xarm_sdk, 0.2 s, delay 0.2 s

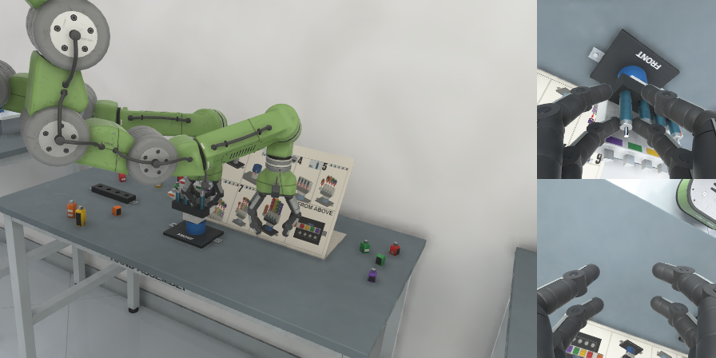R 468 -406 930, 0 0 -100, -49 87 0, 48, tips 19 -32 146, 18 32 147, -18 32 147, -18 -32 146. L 532 -144 906, 28 25 -93, -61 79 3, 26, tips 18 21 147, 18 -21 146, -18 -12 148, -18 12 147. Base. Camera -450 -890 1442, 82 45 -35, 51 -85 9
right.set_servo_cartesian([468.0, -405.5, 930.3, -179.8, 0.1, -151.0])
right.set_gripper_position(323)
right.move_thumb(18.8, -31.9, 146.3)
right.move_index(18.4, 32.0, 146.9)
right.move_middle(-18.4, 31.9, 146.7)
right.move_ring(-18.4, -31.5, 146.4)
left.set_servo_cartesian([532.4, -144.3, 905.9, 178.4, 21.8, -142.9])
left.set_gripper_position(176)
left.move_thumb(18.4, 20.8, 146.9)
left.move_index(18.4, -21.2, 146.5)
left.move_middle(-18.4, -11.9, 147.6)
left.move_ring(-18.4, 11.8, 147.4)
base.move(0.0, 0.0, 0.0)

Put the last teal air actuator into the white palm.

right.set_servo_cartesian([467.9, -405.6, 930.4, -179.8, 0.1, -151.0])
right.set_gripper_position(321)
right.move_thumb(18.0, -31.4, 146.8)
right.move_index(18.4, 32.0, 147.0)
right.move_middle(-18.4, 31.8, 146.8)
right.move_ring(-18.4, -30.9, 146.2)
left.set_servo_cartesian([532.1, -144.1, 894.1, 178.4, 21.8, -142.9])
left.set_gripper_position(178)
left.move_thumb(18.4, 21.5, 146.9)
left.move_index(18.4, -21.3, 146.4)
left.move_middle(-18.4, 3.9, 141.2)
left.move_ring(-18.4, -3.7, 140.9)
